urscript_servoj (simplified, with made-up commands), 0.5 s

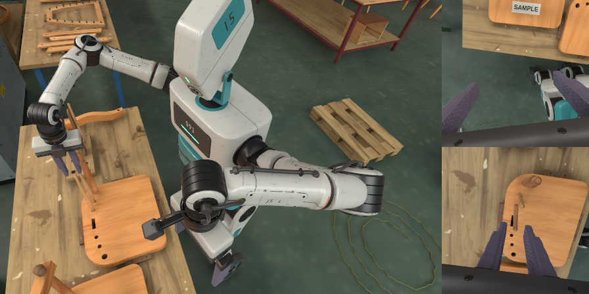R joints 116 40 -113 94 -71 83 -25, 491 -213 311, 1 -1 -100, -96 28 -1, 30. L joints -8 131 34 100 135 -101 30, 355 336 519, 0 0 -100, 0 -100 0, 128. Torso joints 394. Base. Camera 498 508 1111, -47 -48 -74, -78 62 9
right: servoj([2.0189, 0.6901, -1.9774, 1.6360, -1.2433, 1.4462, -0.4309])
right: rq_move(196)
left: servoj([-0.1367, 2.2812, 0.5966, 1.7419, 2.3499, -1.7664, 0.5240])
left: rq_move(0)
set_torso([0.394])
set_base([0.000, 0.000, 0.0000])

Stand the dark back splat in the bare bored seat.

right: servoj([2.1155, 0.9204, -1.9823, 1.6990, -1.2569, 1.5691, -0.5765])
left: servoj([-0.1362, 2.2803, 0.5964, 1.7421, 2.3495, -1.7665, 0.5239])
set_base([0.000, 0.000, -0.0001])
